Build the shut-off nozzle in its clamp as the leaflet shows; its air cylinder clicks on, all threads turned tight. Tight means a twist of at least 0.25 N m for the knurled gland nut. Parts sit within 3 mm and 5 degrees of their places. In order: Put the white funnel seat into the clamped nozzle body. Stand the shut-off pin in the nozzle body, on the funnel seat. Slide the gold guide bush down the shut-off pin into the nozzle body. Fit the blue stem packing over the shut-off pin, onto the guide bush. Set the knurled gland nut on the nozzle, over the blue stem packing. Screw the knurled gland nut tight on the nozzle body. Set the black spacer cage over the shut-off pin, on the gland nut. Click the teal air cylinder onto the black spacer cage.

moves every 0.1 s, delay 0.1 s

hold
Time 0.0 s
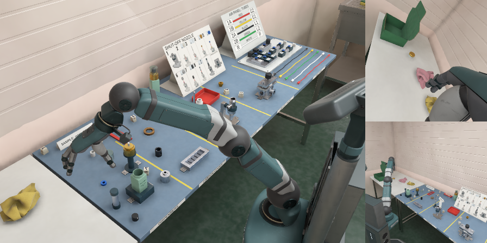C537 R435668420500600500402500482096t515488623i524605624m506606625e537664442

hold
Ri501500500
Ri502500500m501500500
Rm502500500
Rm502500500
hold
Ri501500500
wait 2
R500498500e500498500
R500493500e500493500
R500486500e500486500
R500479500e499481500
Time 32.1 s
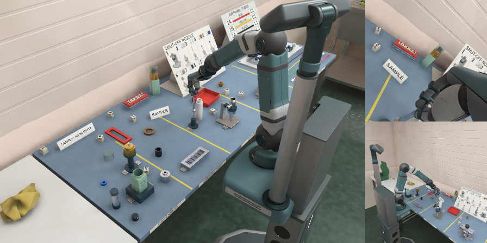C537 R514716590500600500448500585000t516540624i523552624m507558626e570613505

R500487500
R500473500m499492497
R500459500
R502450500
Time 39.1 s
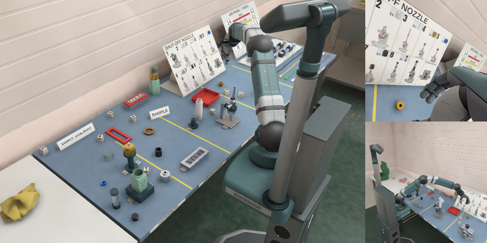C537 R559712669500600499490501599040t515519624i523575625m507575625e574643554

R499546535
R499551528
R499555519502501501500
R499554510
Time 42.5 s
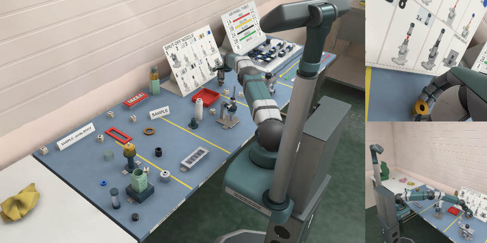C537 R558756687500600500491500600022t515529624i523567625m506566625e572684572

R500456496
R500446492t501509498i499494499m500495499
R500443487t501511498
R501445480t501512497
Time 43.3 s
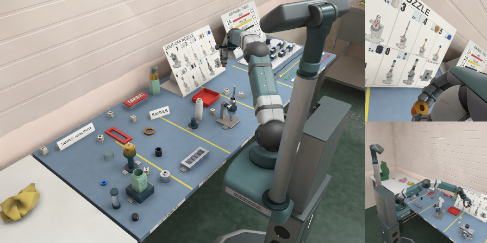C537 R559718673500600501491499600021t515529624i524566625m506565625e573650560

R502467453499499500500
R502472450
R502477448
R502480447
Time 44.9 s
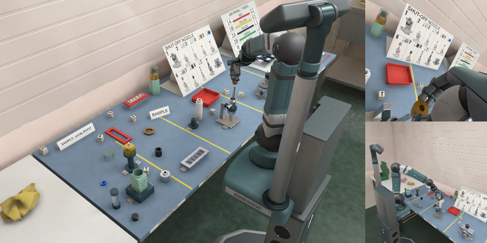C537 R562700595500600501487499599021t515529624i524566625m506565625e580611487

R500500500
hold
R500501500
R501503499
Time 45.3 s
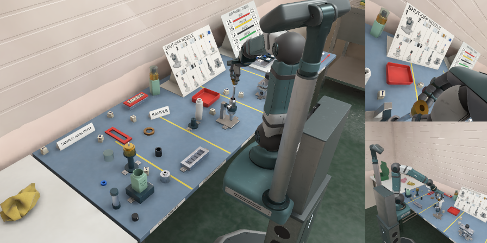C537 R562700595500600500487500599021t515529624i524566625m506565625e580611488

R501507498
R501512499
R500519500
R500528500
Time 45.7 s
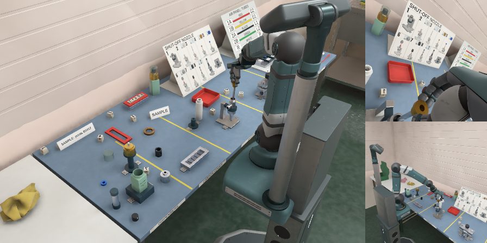C537 R562704595500600500487500599021t515529624i524566625m506565625e580611489

R499533500
R499533500
R500528499
R500520499
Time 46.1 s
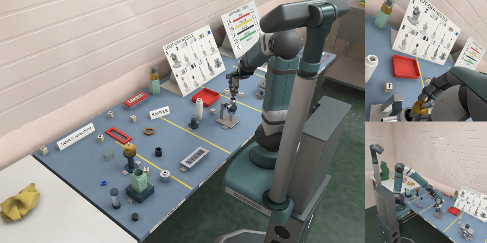C537 R562716595500600500487500599021t515529624i524566625m506565625e579611496

R500511500
R500505500
hold
hold
Rt500506498i500497499m500497499
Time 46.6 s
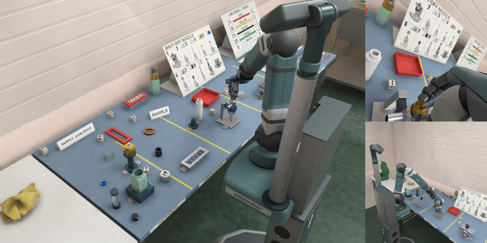C537 R562722595500600500487500599022t515528624i524566625m506565625e578612500

Rt500499500i500499500m500499500
Rt500498500i500502500m500502500
Rt500496500i500504500m500504500
Rt500494500i500506500m500506500
Ri500505500m500506500
Rt500497500i500502500m500503500
hold
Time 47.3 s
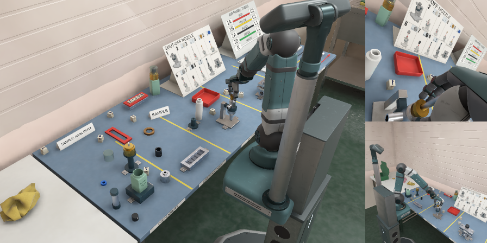C537 R562722595500600500487500599033t515523624i524572625m506571625e578612500

R500497500
R500493501
R500490501
R500490501
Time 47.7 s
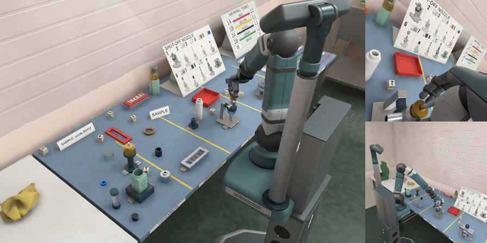C537 R562720595500600500487500599035t515522624i524572625m506572625e579612499

R500492501
hold
hold
hold
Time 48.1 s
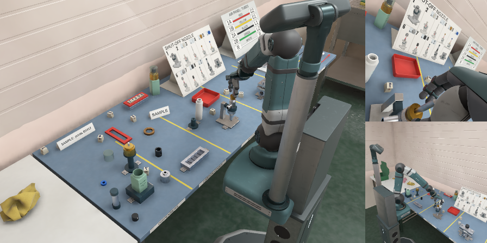C537 R562717595500600500487500599035t515522624i524572625m506572625e579611497

Rt500511500i500489500m500489500
Rt501511498i499495499m500495499
Rt500504500i500497500m500497500
Rt500502500i500496500m500495500
Ri500497501m500496501
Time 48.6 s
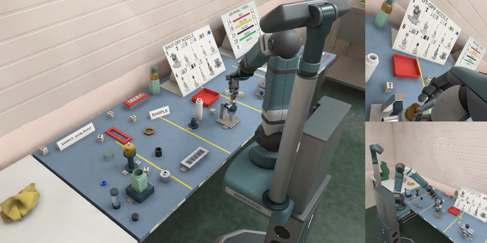C537 R562717595500600500487500599020t515531623i523566625m506566625e579611497

Ri500496500m500495500
Rt500502500m500499500
Rt502517495i499491497m500492496
Rt500502500i500498500m500499500
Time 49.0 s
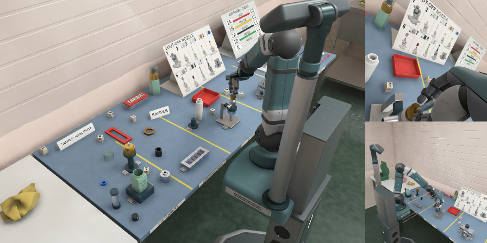C537 R562717595500600500487500599015t515532624i524562625m506561625e579611497

Rt501508498i499495499m500495499
R500502501t501509497i499496499m500496499
R500508500t499496502i500502501m500503501
R500513500t499494502i501504501
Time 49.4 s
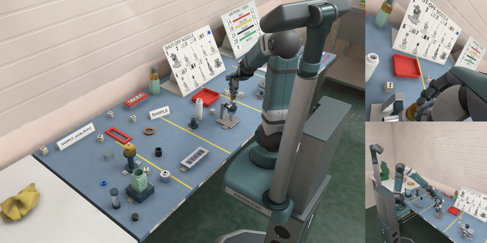C537 R562718595500600500487500599003t516538623i523557624m506555623e579611498

R500516501t499493502i501504501
R500518500t499494501i501505501
R500521499t499495501i502507502m500504501
R500520499i502508503m500504502
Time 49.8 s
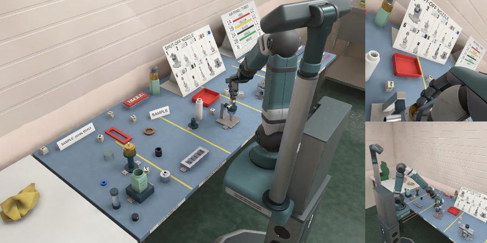C537 R562721595500600501487498599007t515534624i523556623m506558624e578612500

R500520499t500495502i502509504m501505503
Ri502510504m501505503
Rt500494502i502510503
R500519499i502512503m500505503
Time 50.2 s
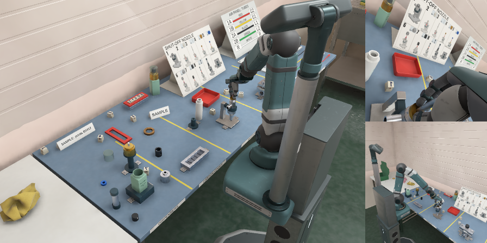C537 R562721596499600502487498599009t515533625i523555624m506559624e578612501

Ri503513503m500506503
Ri503514503
Ri503515503m500507503
Ri503515504
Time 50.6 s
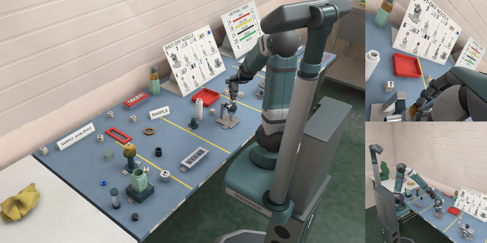C537 R562721595499600502487498599010t515533624i523556624m506559624e578612501

Ri503515504
Ri503516504m501507504
hold
Ri503517504
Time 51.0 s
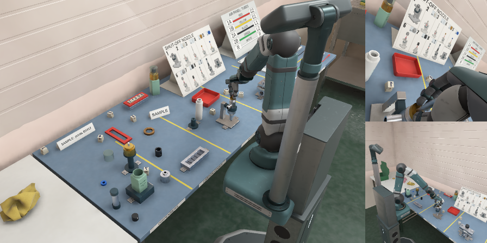C537 R562721595499600502487498599010t515533624i523557624m506559624e578612501

Rt501496501i503518504m501508504
R500517500t501489501i502525503m500515504
R500508500t501482500i503533502m500522503
R500496500t501480500i502535501m500524503
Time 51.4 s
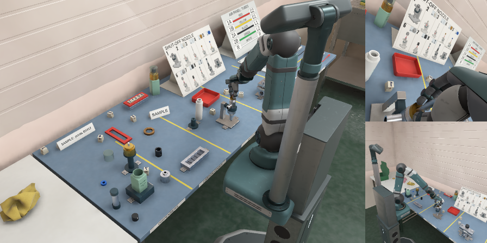C537 R562721595499600502487498599011t515533624i523558624m506560624e578612501

R500474502t500492500i500514500m500523503
R499452499t499502500i498490499m500501499
R493447492500497500500t499506500i498483500m500491499
R484455488500495499500i499487499m500489498
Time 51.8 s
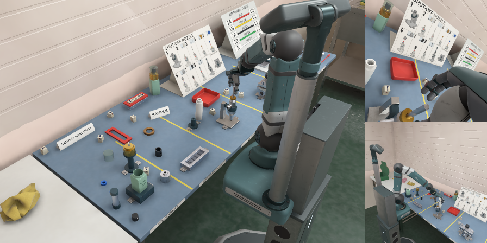C537 R561709595500600501486499599048t515518625i524582626m506581627e579611493

R470472480499491500500
R458488470499487500500t500501500
R452497466500485500500i500499500
R451500465500484500500
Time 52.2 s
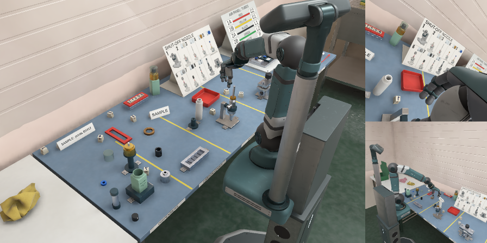C537 R551699587500600500474500597036t515522625i524573625m506572625e582611482

R450501465499484501500
R448502464499483501500
R448502464500483501500
R449501464500483501500
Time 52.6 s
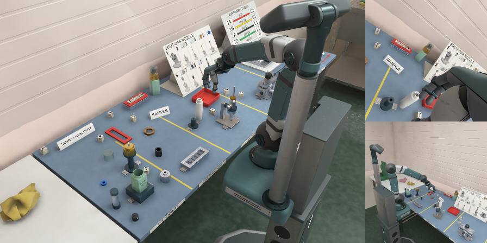C537 R529699572501600500450500587035t515522625i524572625m506572625e586612478

R449501463499483501500
R448501462499483500500
R449501462499483501500
R449501461500483501500
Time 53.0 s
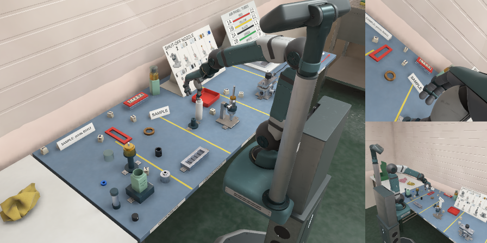C537 R512698560501600500433500574035t515522625i524572625m506572625e587612480

R449501461500484501500
R449502462499485501500
R449502462499485501500
R449503462499486501500
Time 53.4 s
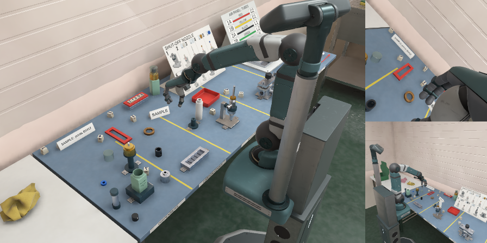C537 R489699544500600500416500555035t515522625i524572625m506572625e584611486

R450504462499486501500
R450506461500487501500
R451508461500488501500
R451509462499489500500
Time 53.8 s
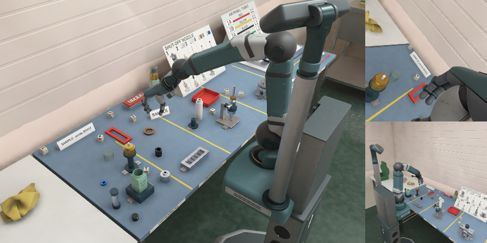C537 R469700530500600500407500538035t515522625i524572625m506572625e573611491

R451511462499489500500
R451514462500490501500
R453517463500491501500
R454519465500491501500
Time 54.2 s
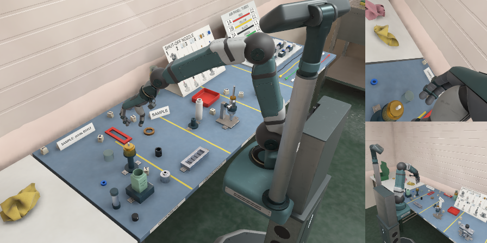C537 R452704518501600500403501525035t515522625i524572625m506572625e558614494

R455524466500492501500
R457528467500493501500
R461534469500494501500
R464539472500495501500
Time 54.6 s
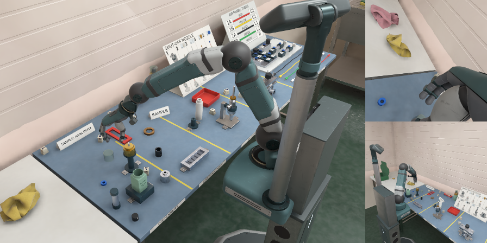C537 R434713505501600500401501513035t515522625i524572625m506572625e541621494

R470546477500496501500
R476552481500497501500
R484556487500498501500
R491556493500499501500
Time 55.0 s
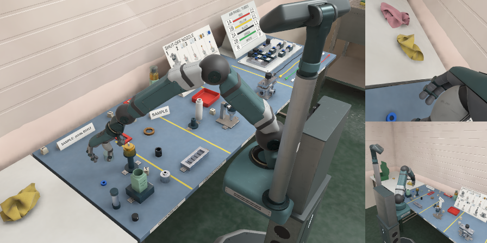C537 R420733495501600500400501506035t515522625i524572625m506572625e525631492

R496545497
R499532498
R500517499
hold
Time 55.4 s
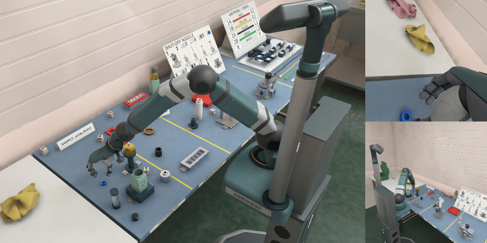C537 R418749494500600500400500506035t515522625i524572625m506572625e516640492

hold
hold
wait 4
R500505499
R500512499
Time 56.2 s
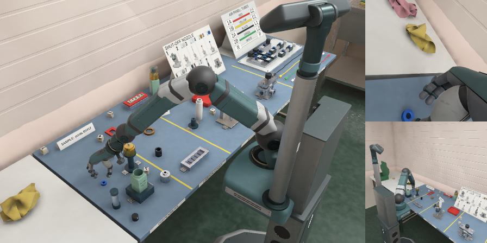C537 R418751493500600500400500506035t515522625i524572625m506572625e515641492

R500519500
R500521500
R501518500
R501513500
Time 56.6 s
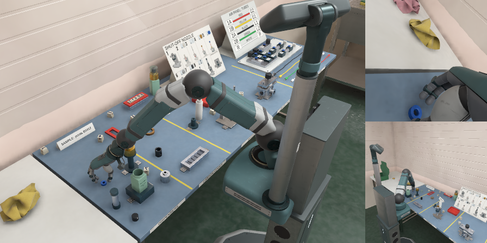C537 R418758493500600500400500506035t515522625i524572625m506572625e512645492

hold
R500502500
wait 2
Rt500506500i500495500m500495500
hold
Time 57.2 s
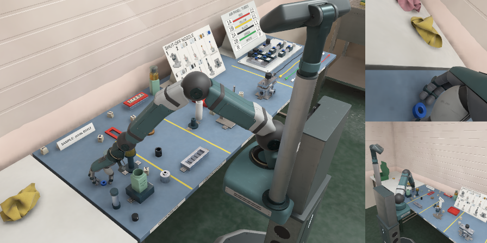C537 R419760493500600500400500506035t515522625i524572625m506572625e511646492

Ri500495500
Rt500506500i500495500m500495500
Rt500506500i500495500
Rt500506500i500495500m500495500
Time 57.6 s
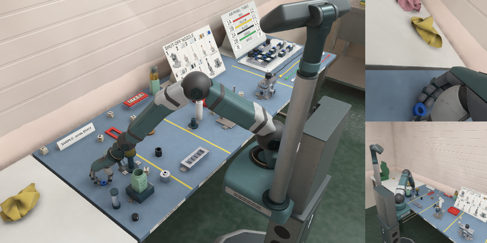C537 R419760493500600500400500506023t515527625i524565626m506566625e511646492

Rt500507499i500495500m500495500
Rt500502499i500499500m500495500
Rt501505498i500498499m500500499
Rt501509498i499497499m500499499
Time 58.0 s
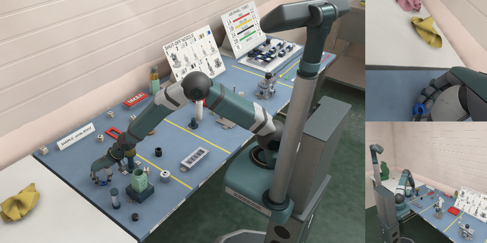C537 R418760493500600500400500506018t515529625i524562626m506562626e511646492

Rt501514497i499495498m500497498
Rt501513497i499494498m500495498
R500496501
R500486501t501511497
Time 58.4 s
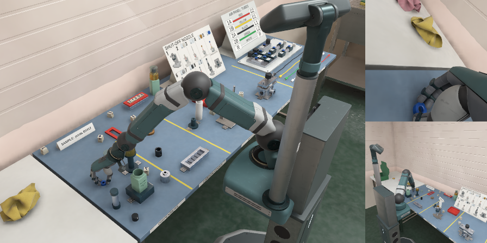C537 R419760493500600500400500506016t515531625i524562625m507563625e511646492

R501471501
R504456502
R507448506
R512446509500502500500
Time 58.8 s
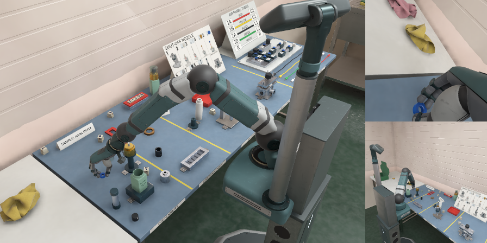C537 R419747494499600500400499506016t515531625i524562625m507563625e516640492

R518448513500503500500
R523451517500503499500
R528455522500504499500
R532460525500505499500
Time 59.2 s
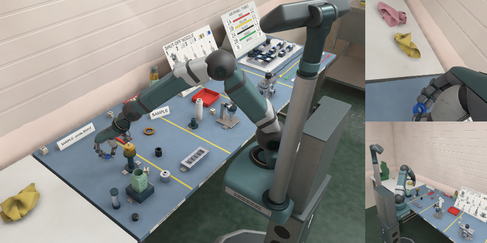C537 R427726500500600500400500510016t515531625i524562625m507563625e529628493

R536465527500506500500
R538470529500507500500
R541474531500508499500
R542477533500508499500
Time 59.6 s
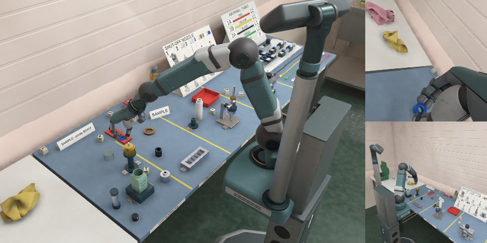C537 R441713509499600500402499518016t515531625i524562625m507563625e546618494

R543481534500509499500
R544484535500509499500
R545486535500510499500
R546488536500511499500
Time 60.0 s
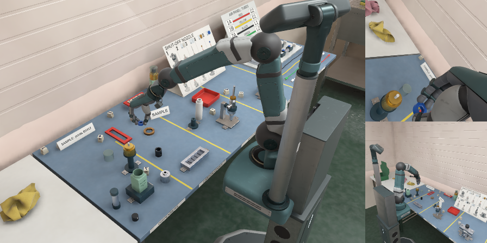C537 R461704523500600500405500531016t515531625i524562625m507563625e563613493

R546491536500512500500
R547493537501512500500
R547494537501513499500
R547495537500514499500
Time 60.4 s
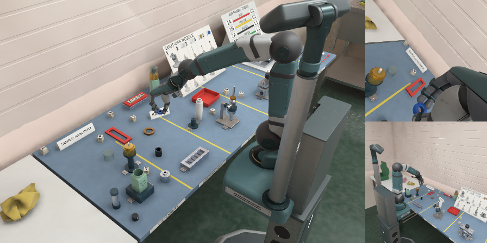C537 R477700535499600500411499545016t515531625i524562625m507563625e577611490

R547496538500514499500
R547498538500515499500
R548499539500515499500
R548499540501516499500
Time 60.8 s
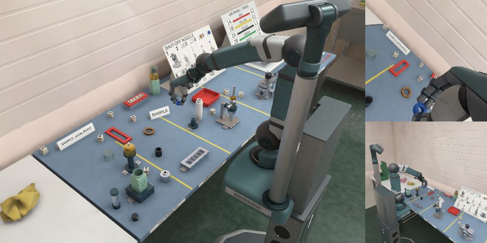C537 R496699548499600500421500562016t515531625i524562625m507563625e586611484

R548500540501517499500
R548500540500517499500
R548500539500517499500
R549500538501517499500
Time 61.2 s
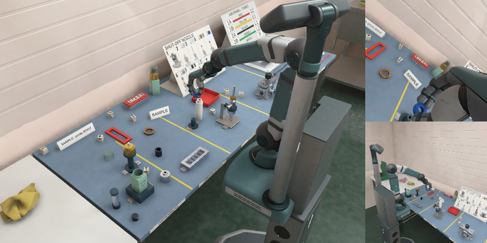C537 R517698564500600499440500580016t515531625i524562625m507563625e587612479

R551500537501517499500
R552500536501517499500
R552501536501517499500
R551501536501516499500
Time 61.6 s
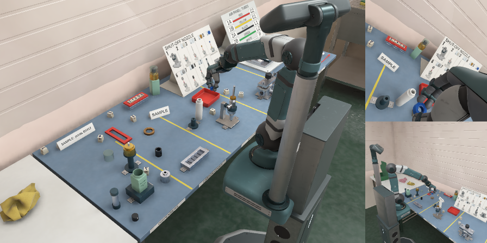C537 R534698576500600499458500591016t515531625i524562625m507563625e585612478

R551501536501515499500
R550502536500515499500
R543506530500512499500
R530512520501508499500
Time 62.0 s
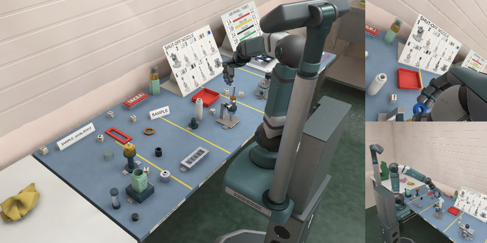C537 R553699590500600500479500598016t515531625i524562625m507563625e581611483

R517512511501504500500
R508507505
hold
hold
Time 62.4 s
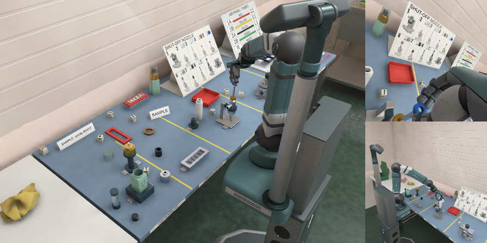C537 R561703595500600500486500599016t515531625i524562625m507563625e580611489

R501500500500500500500
hold
R500501500
R500505499
R500511499
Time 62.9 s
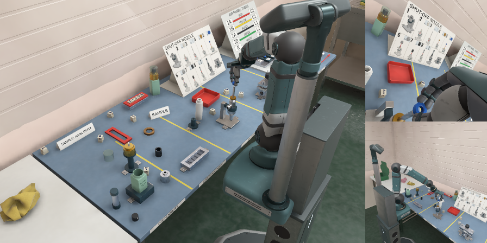C537 R562703595500600500487500599016t515531625i524562625m507563625e580611489

R500519499
R500526500
R500530500
R500530500
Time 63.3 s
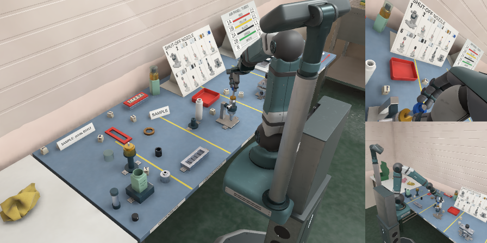C537 R562711595500600500486500599016t515531625i524562625m507563625e579611492

R500524500
R500516499
R500507499
R500502500
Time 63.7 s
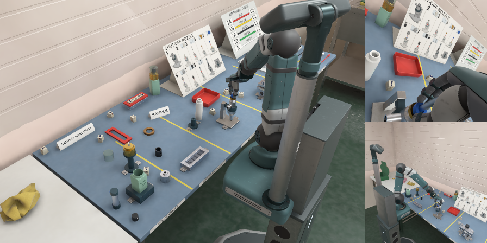C537 R562720595500600500486500599016t515531625i524562625m507563625e579612499

hold
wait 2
Rt501508498i499495499m500496499
Rt500503500i500498500m500499500
Rt500499500i500501500m500501500
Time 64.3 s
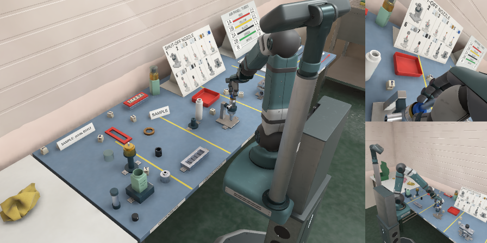C537 R562721595500600500486500599016t515531625i524562625m507563625e579612499

Rt500497500i500503500m500503500
Rt500495500i500505500m500505500
Rt500483499i500517499m500517499
Ri500516500m500515500
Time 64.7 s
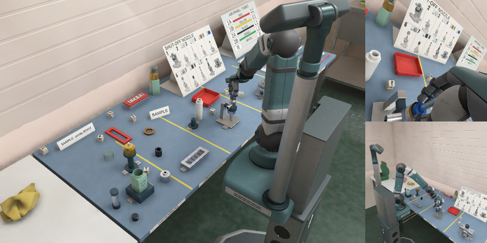C537 R562720595500600500486500599021t515529625i524564626m507565625e579612499

hold
hold
hold
hold
